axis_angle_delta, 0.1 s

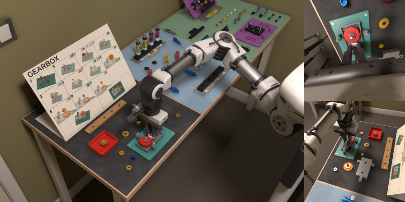R 569 341 52, 0 0 -100, 98 22 0, 16. Camera -7 815 952, 55 -45 -70, -64 -77 0

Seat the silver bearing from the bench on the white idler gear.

position: 0.0 0.0 0.0; rotation: -0.37 0.89 -0.28 0.1; gripper: 2.5
